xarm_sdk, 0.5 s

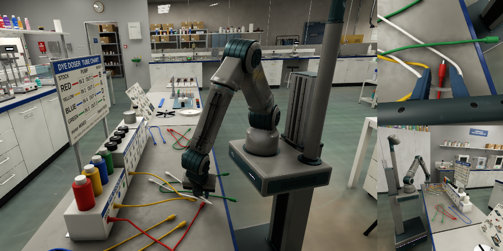R 396 168 60, -19 -41 -89, -90 43 0, 30. Base. Camera 581 835 599, -20 -91 -35, -97 22 -3
arm.set_servo_cartesian([396.1, 168.4, 59.9, -179.9, -26.7, -115.4])
arm.set_gripper_position(229)
base.move(0.0, 0.0, 0.0)

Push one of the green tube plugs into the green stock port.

arm.set_servo_cartesian([428.0, 170.5, 69.9, -180.1, -17.1, -86.3])
